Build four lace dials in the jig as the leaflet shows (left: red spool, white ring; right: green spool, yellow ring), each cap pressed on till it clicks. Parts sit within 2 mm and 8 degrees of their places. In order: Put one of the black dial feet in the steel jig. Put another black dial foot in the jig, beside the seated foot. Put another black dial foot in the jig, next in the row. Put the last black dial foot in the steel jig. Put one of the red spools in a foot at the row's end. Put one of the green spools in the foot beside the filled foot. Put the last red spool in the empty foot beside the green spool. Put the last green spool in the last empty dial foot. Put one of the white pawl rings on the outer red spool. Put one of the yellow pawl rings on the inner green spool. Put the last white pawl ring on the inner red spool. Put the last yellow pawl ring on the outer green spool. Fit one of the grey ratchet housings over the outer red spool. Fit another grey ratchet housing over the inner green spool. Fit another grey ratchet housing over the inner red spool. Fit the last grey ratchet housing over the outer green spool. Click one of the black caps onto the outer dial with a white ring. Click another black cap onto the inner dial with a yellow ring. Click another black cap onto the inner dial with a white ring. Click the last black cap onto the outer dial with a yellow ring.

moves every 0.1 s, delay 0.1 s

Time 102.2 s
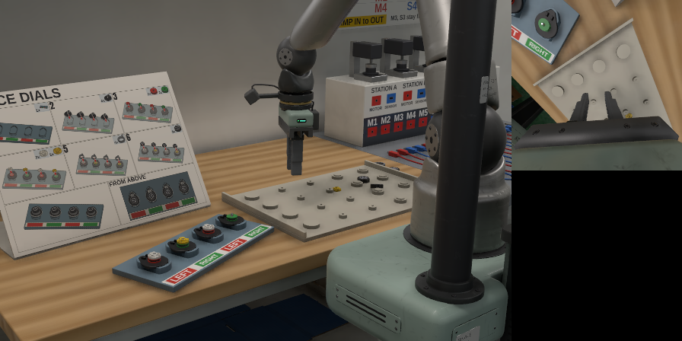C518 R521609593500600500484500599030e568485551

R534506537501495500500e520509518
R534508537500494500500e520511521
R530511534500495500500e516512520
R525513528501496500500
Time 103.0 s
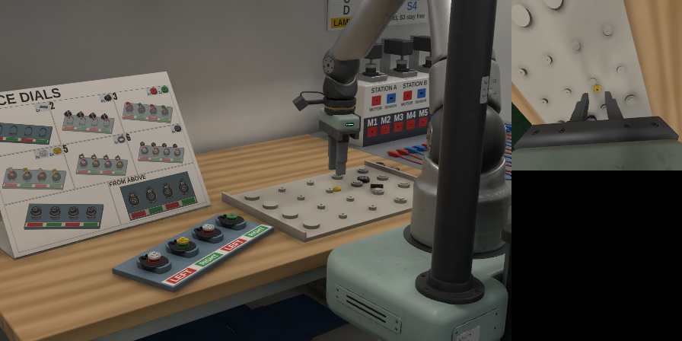C518 R544618618499600500471500596030e580494566

R500503500
hold
hold
hold
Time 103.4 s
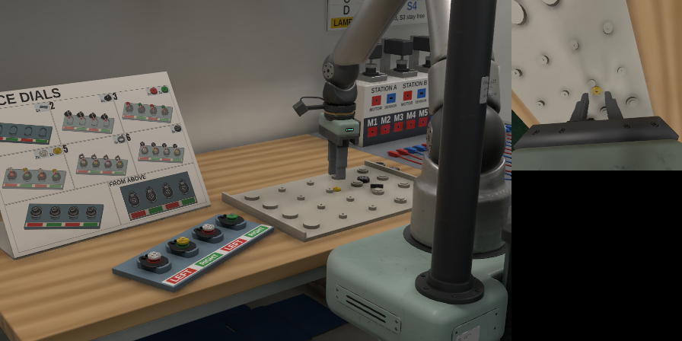C518 R544620618499600500471500596030e580495567

R500507500500498500500
R500515500
R500516500500499500500
R500513500
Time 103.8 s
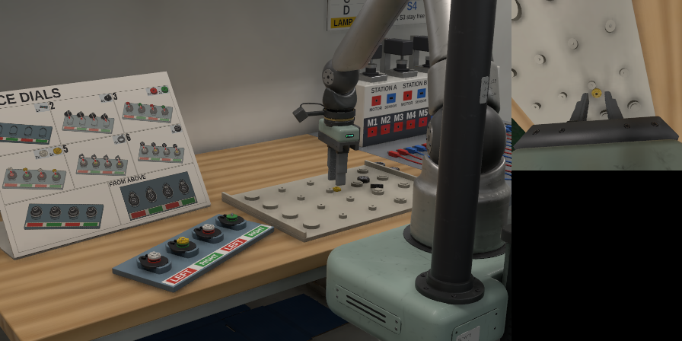C518 R544625618499600500469500595030e579497570

R500509499
R500505500
hold
hold
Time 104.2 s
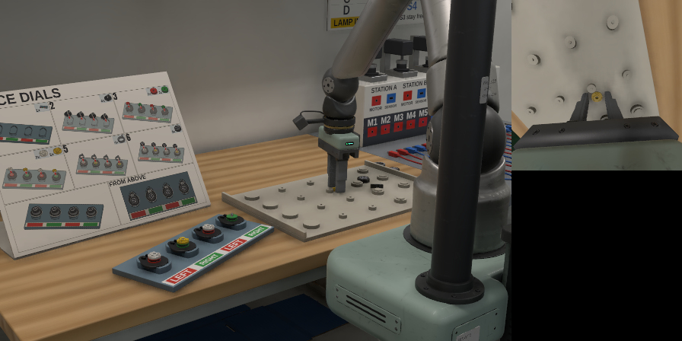C518 R544627618500600500469500595030e578499571

R500500500500500500481
hold
hold
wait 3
R499489499
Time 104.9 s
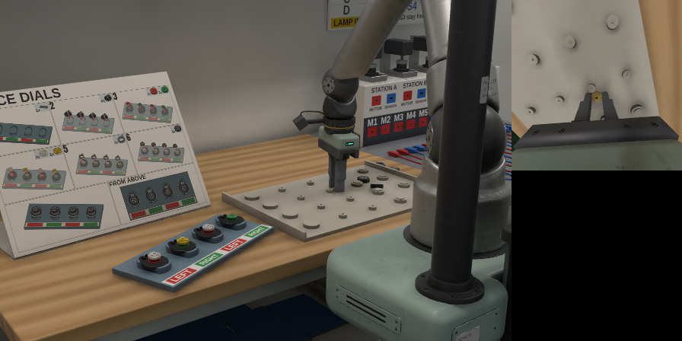C518 R544627618500600500469500595020e578499571

R497478497
R489473489500504500500
R480476480500509500500
R473480473500514499500
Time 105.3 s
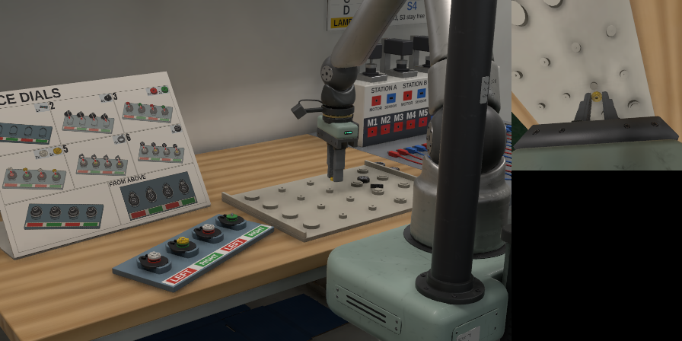C518 R542619616499600500472500596020e578494566

R470485470500518500500
R468489468499521500500
R468491467499524500500
R467493467500525500500
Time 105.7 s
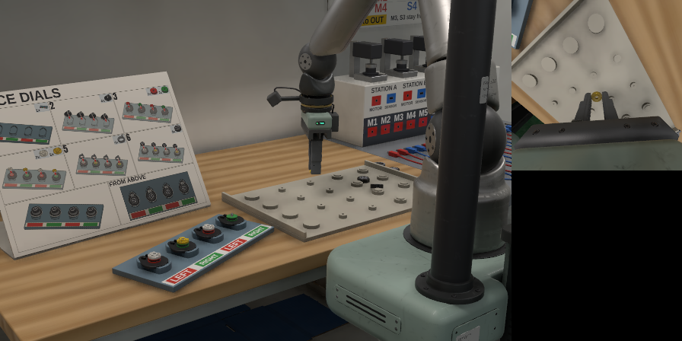C518 R529612603500600500498500600020e570488556

R467495467500525500500
R467496467500525501500
R467498467499524501500
R467499467499524500500
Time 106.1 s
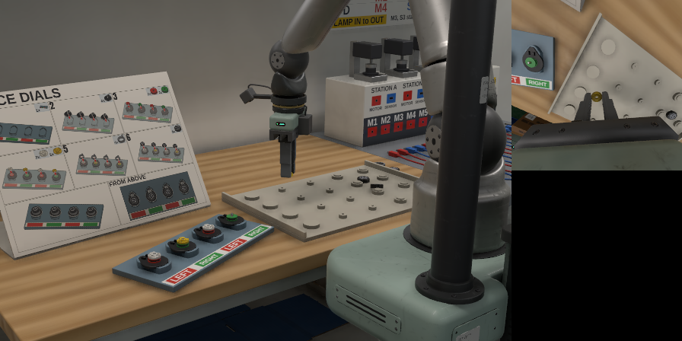C518 R514610588500600501535499594020e561485547

R466500467500525500500
R466502466500525500500
R468505467500524501500
R471509471500522501500
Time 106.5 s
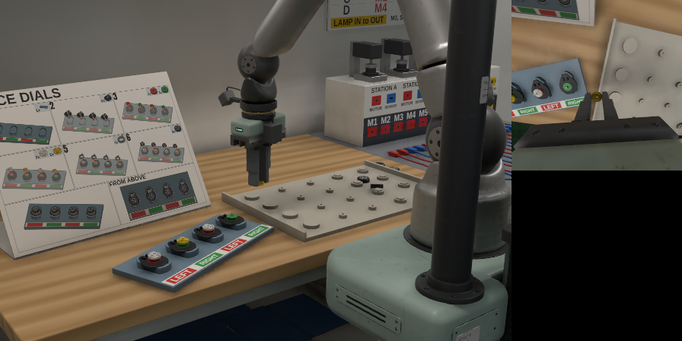C518 R500610574500600500567500574020e552485542

R476512476500518500500
R484516485499511500500
R493516494500505501500
R499511499500502501500
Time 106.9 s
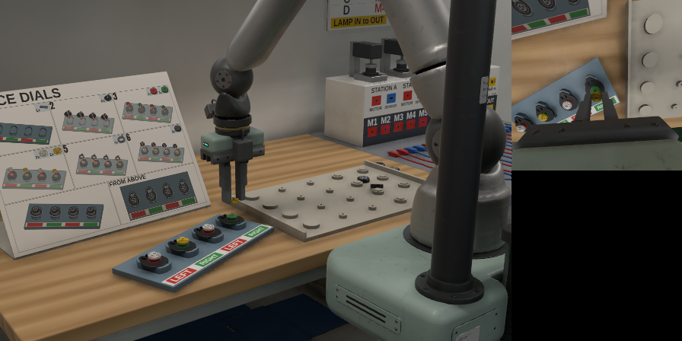C518 R489616563500600500585500553020e541488540

R500506499
hold
hold
hold
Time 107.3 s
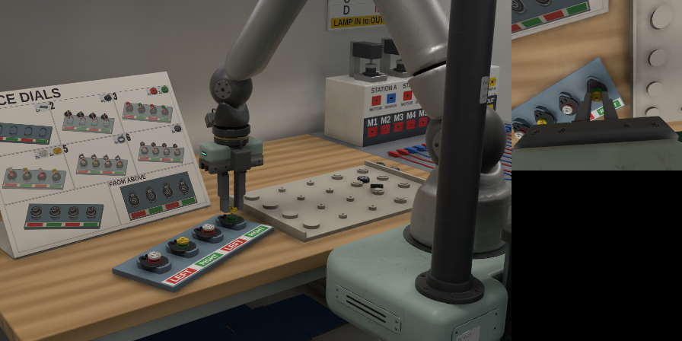C518 R489619563499600500585501552020e541489541

R500501500501500500500
R500503501504501502500
R500504500504501502500
R500504500
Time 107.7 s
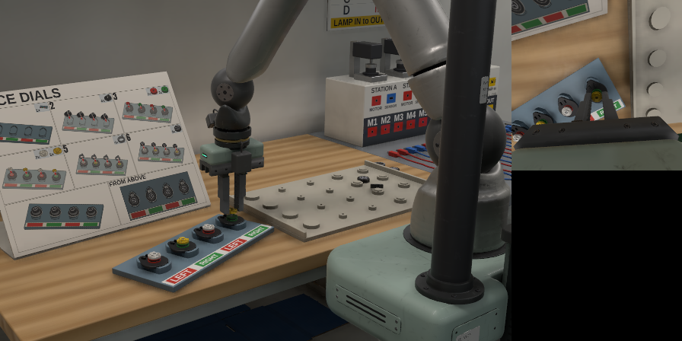C518 R489620563497600504586500552020e540488539

R500505500
R500504500
R500503500
hold
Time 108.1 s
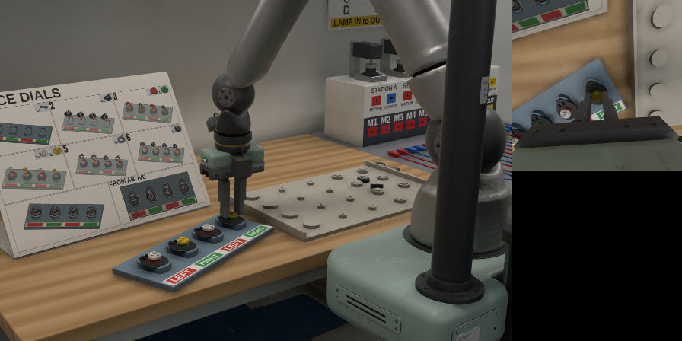C518 R489621563498600504586500552020e539489539

hold
R500501500500500500510
hold
R500500500
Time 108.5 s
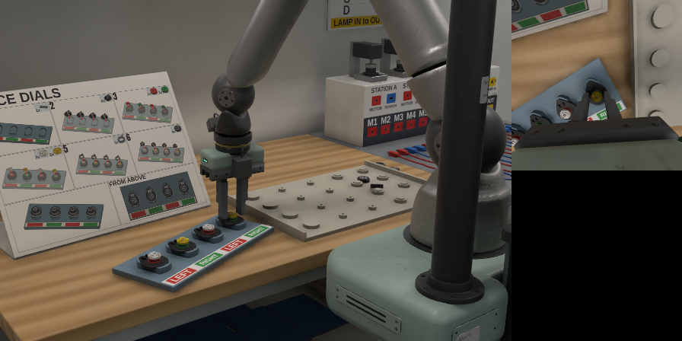C518 R489621563498600504586500552030e539489540

hold
R501496500
R501487500
R507479502500502501509
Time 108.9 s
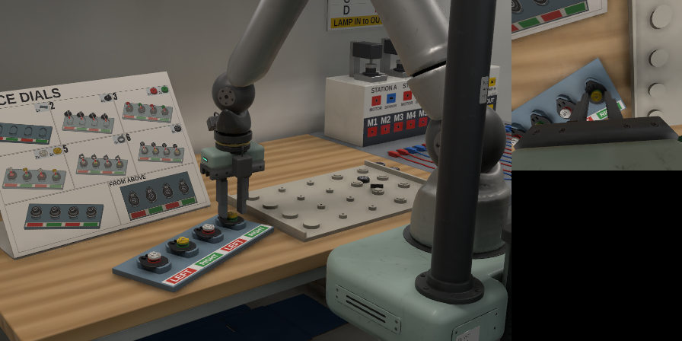C518 R489619563498600504586500552030e540488538

R521480506500506501500
R534485510500512501500
R540489512501518501500
R541492512501524502500
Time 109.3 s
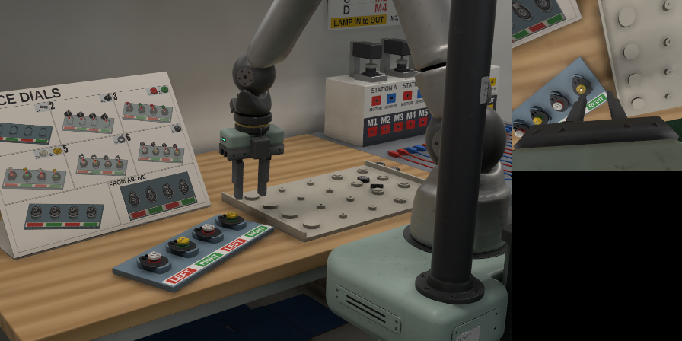C518 R500612566496600505592501540039e549483535

R542495513500528503500
R543496513500529503500
R543496513500530503500
R542497513501531504500
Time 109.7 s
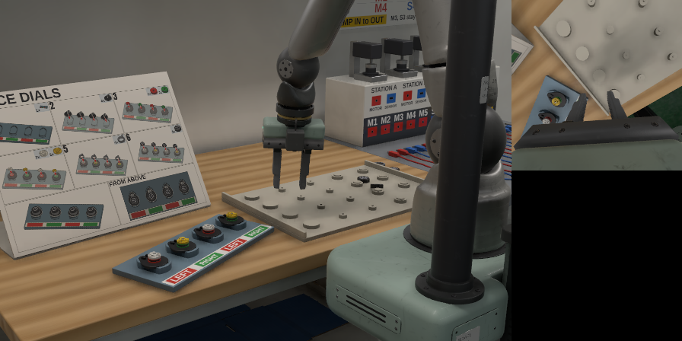C518 R518610571495600508600506498039e559479530

R542499513500530504500
R543499513500530504500
R543499514500530504500
R542500513499530505500
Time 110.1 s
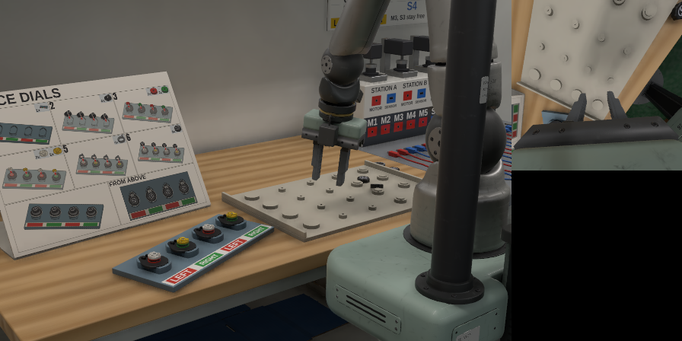C518 R537609577492599511588512453039e567477526

R542500513499530505500
R543500513499530505500
R543501513499530505500
R543502514499530505500
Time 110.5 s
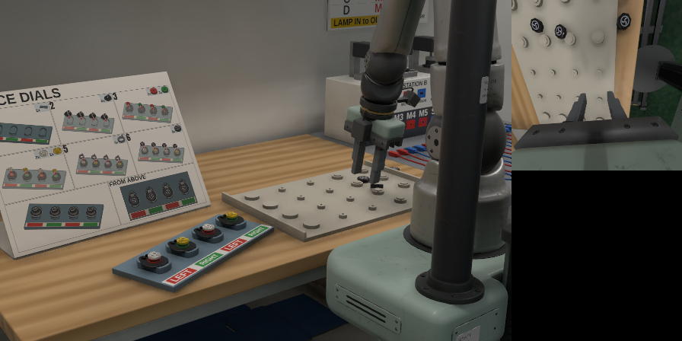C518 R556609583489599513556517419039e572476525

R542503514499530505500
R543504513499530506500
R543504513498529506500
R542504514498529506500
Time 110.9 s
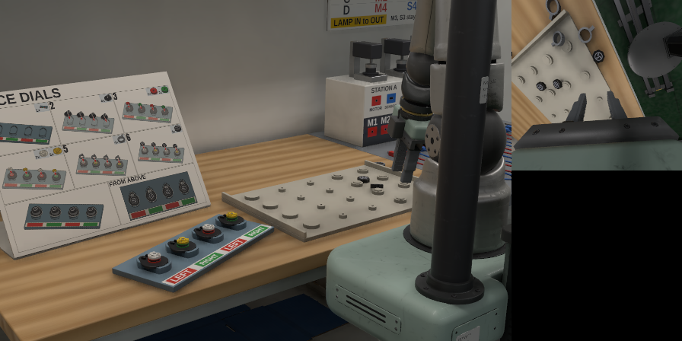C518 R575610588487598517512518402039e576477529

R542506515498530506500
R540508514498529506500e515507523
R537511514498525506500e516508524
R530513512499519505500
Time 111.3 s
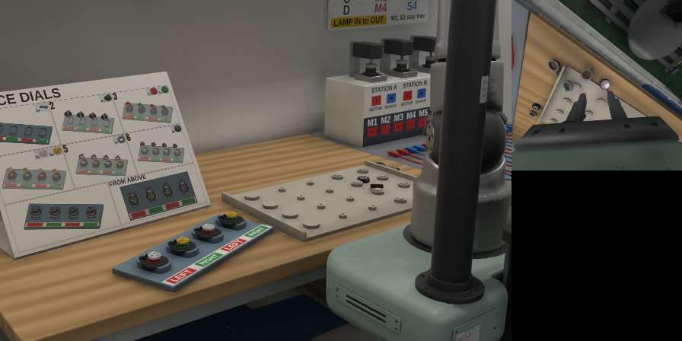C518 R595614595485597520463513408039e583480541

R516515508499511502500
R505514505500505501500
R500510503
R500505501
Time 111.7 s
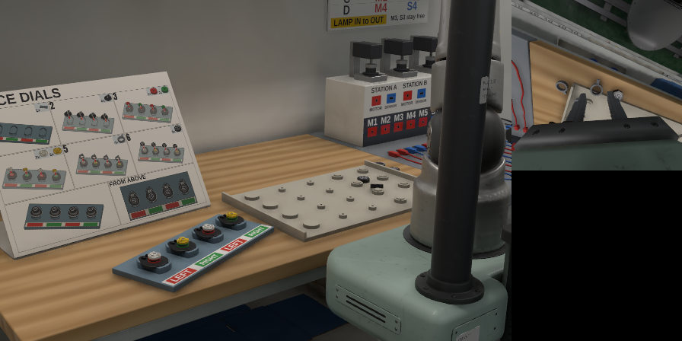C518 R599620598485597520453511412039e587484548

R499502501500500499500
hold
hold
R499506501
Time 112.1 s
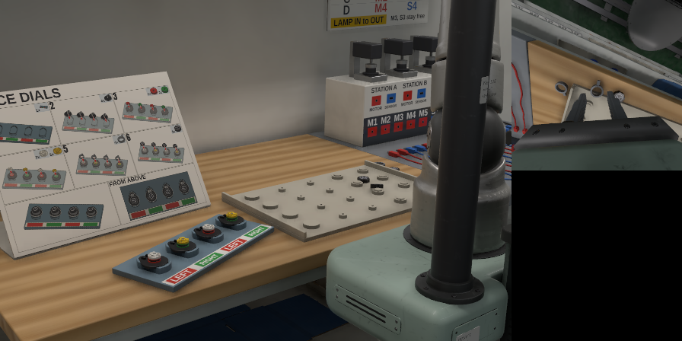C518 R599620598486597520453512412039e587484548

R498513502500500499500
R498515503
R498513503
R499509502
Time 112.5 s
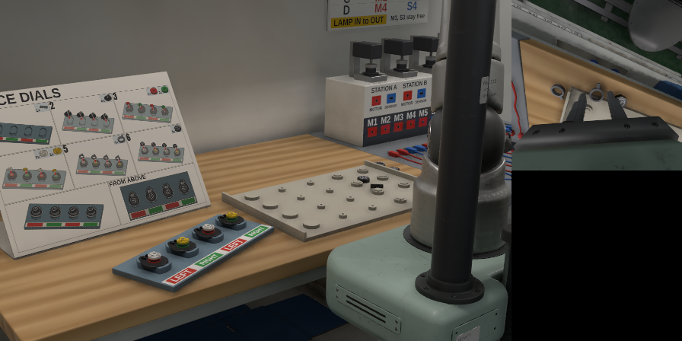C518 R598626599486597520453512412039e588486552

R499505501
hold
hold
hold
R500500500500500500480
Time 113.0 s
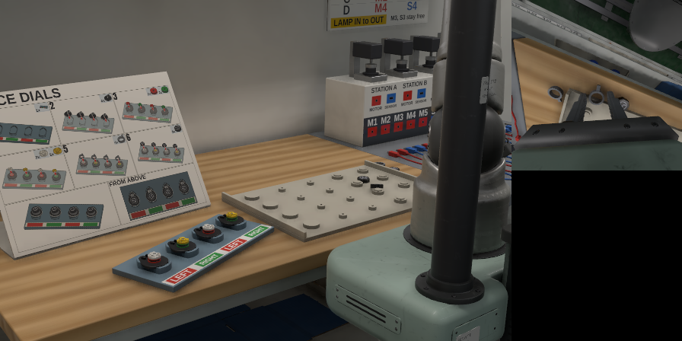C518 R598628600486597520453512412039e590488555

hold
hold
hold
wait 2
R500489499
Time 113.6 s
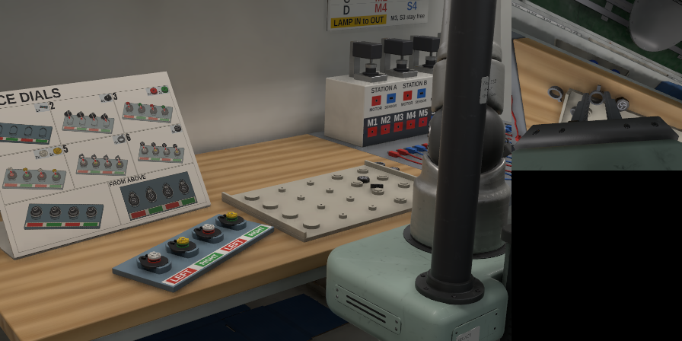C518 R598628600486597520453512412027e590488555

R497478498
R482477496501495499500
R468482495501489497500
R458486493501483496500
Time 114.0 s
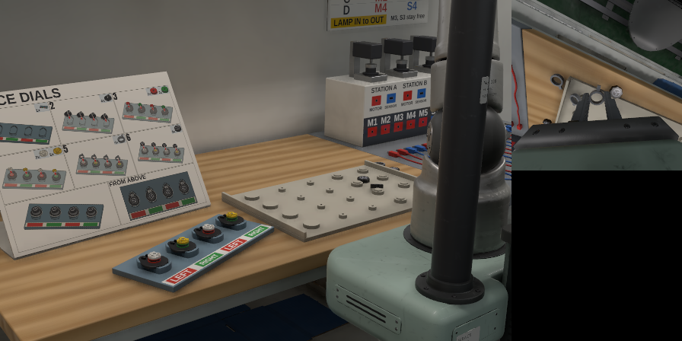C518 R593619599487597521458513410027e584484548

R452489492501478495500
R450491490501474494500
R450492488502472493500
R450493485502471494500
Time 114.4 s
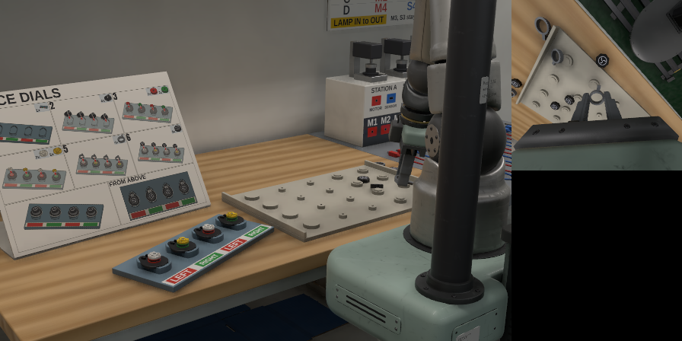C518 R572615595488598518493517402027e575480539

R450494484501470494500
R451495483501470494500
R451495482501470494500
R452495480501470495500
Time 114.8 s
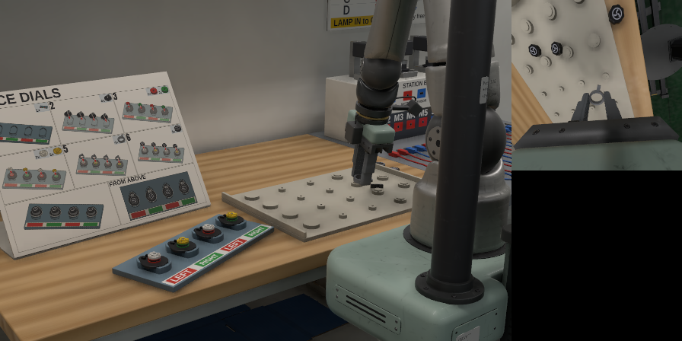C518 R550612588491598515539518410027e568478532

R453496479500470495500
R454497477500470495500
R454498476500470495500
R454498475500470496500
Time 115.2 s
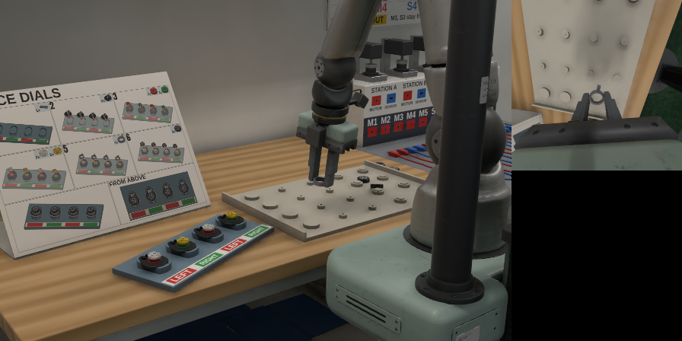C518 R527610577493599512580513442027e560478527

R455498474500470496500
R455498472500470496500
R456498471500470496500
R458499470500470496500
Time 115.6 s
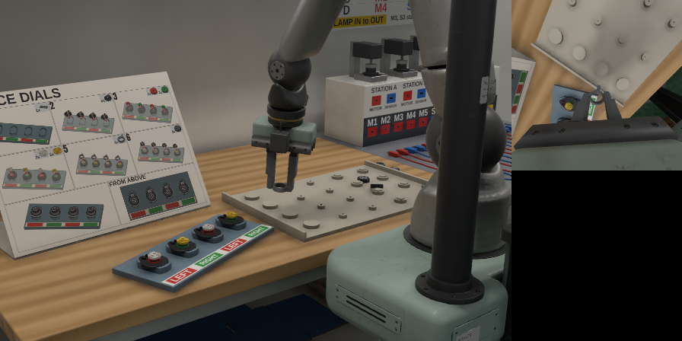C518 R509610566494599509597507479027e555479526

R458499469499470497500
R459500467499469497500
R460501466499469497500
R461501465499470497500
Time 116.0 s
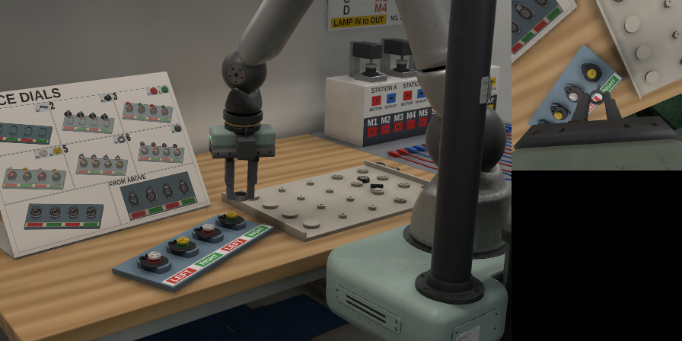C518 R488609551497600506595501531027e545482525

R462501464499470498500
R464502463499470498500
R465503462499470498500
R465505461498470498500
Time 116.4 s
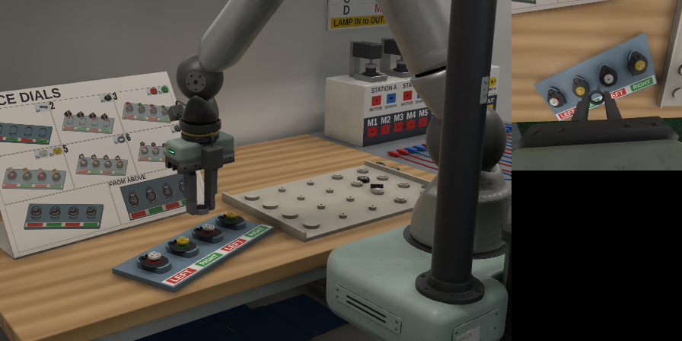C518 R474610537498600504575499566027e538485525

R468506461498470498500
R473508464498473499500
R479510470499479499500
R487512481499487500500
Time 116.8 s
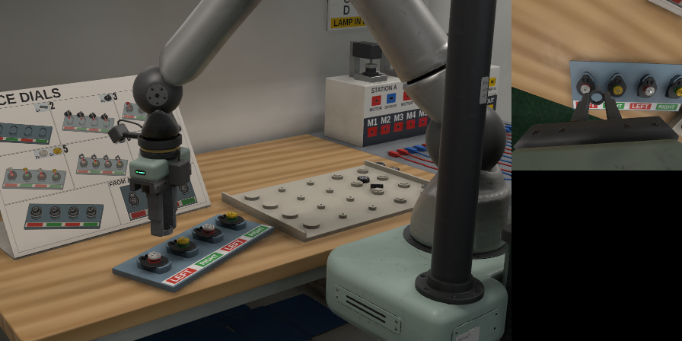C518 R461613520500600501541499591027e527491525

R494514491499494500500
R499510497
R500506499
hold
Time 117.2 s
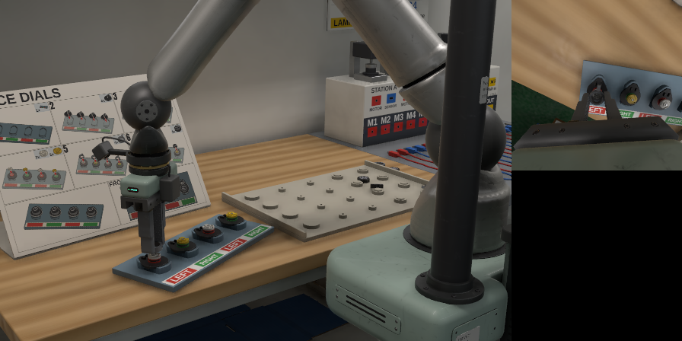C518 R458618516500600500532500595027e521495525

R500501501
hold
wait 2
R500501500500499500500
R500503500
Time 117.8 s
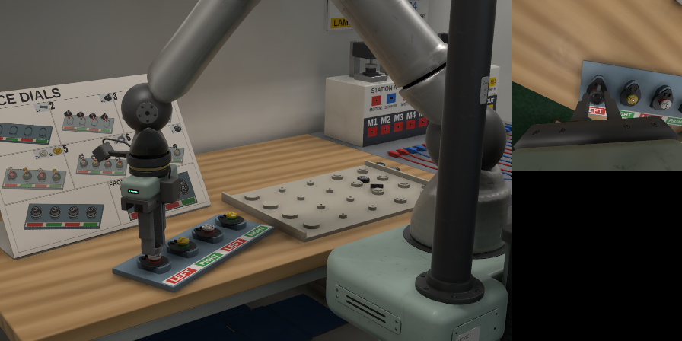C518 R458618517500600500532500595027e521496525

R500505500
R500505500
R500505500
R500506500
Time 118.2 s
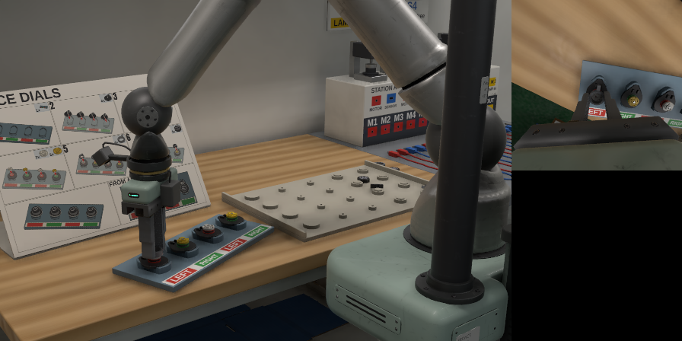C518 R458620517500600500532500595027e520496525

R500506500
R500500500
hold
hold
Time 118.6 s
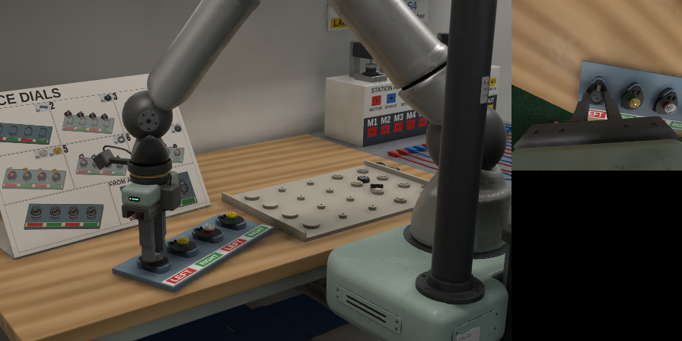C518 R458621517500600500532500595027e520497525

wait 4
R500501500
R500504500
R500505500
R500504500
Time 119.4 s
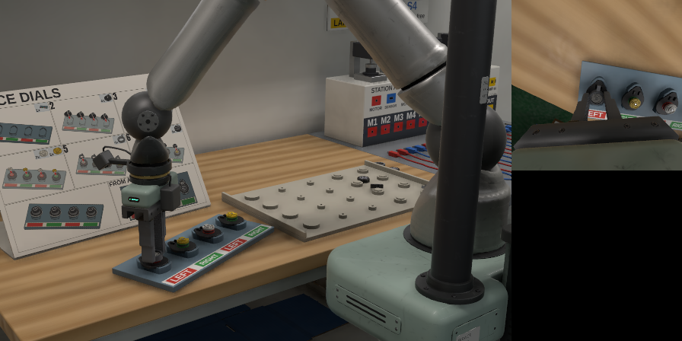C518 R458622517500600500532500595027e519497525

hold
R500502500
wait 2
R500501500500500500510
R501498500
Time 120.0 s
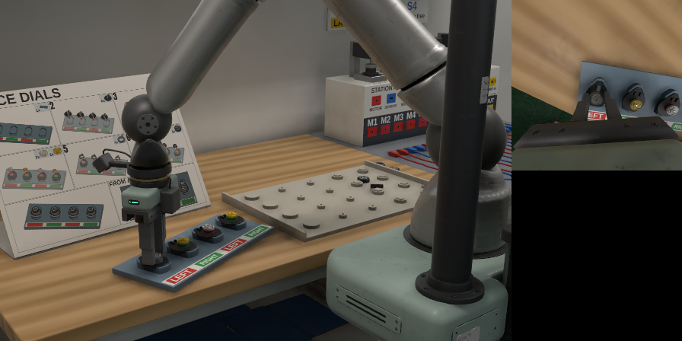C518 R458623517500600500532500595027e519498525

R501489500
R503479502500500501496
R514477510500502501500
R526480519499505501500
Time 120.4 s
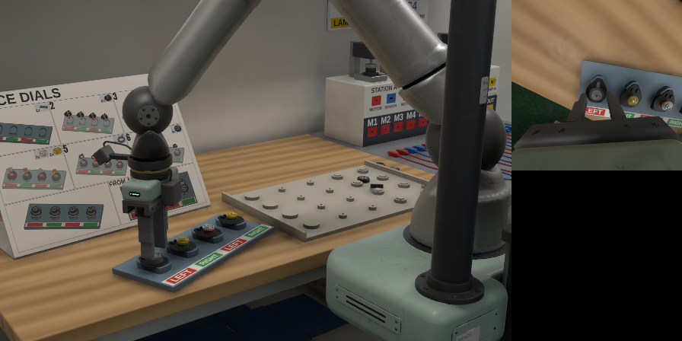C518 R459618517500600500532500595035e522495525

R535484526498508501500
R540487530498511501500
R542490532497512501500
R542492532497513501500
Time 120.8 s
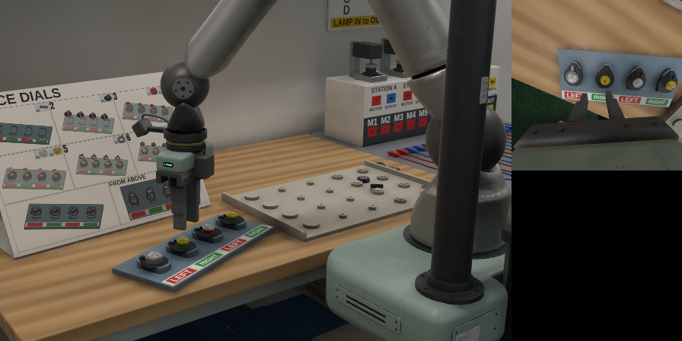C518 R473611527498600498543503590033e537486527

R543494532497514501500
R544495532496514501500
R544496532496514501500
R543496532496514501500
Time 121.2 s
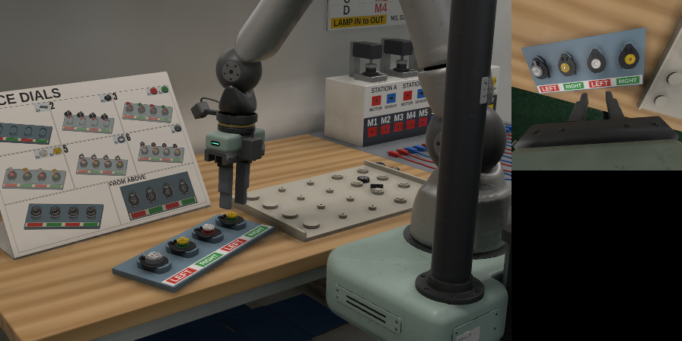C518 R495607543494600493562510578033e555480528

R543497532496514501500
R543498533496514500500
R543498532496514500500
R544498531496514500500
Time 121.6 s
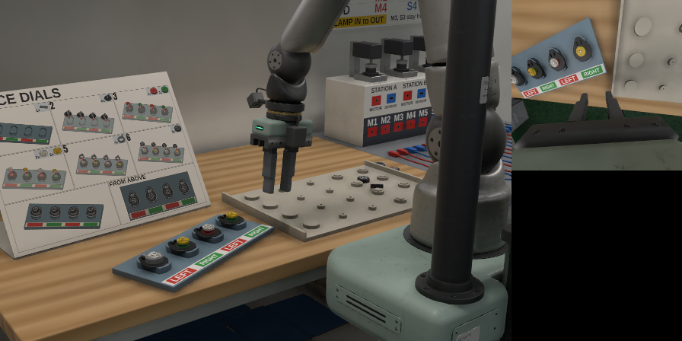C518 R512606556491599489576515564033e563478528

R544498532496514500500
R543499532496513500500
R543500532496513500500
R544500532495514499500
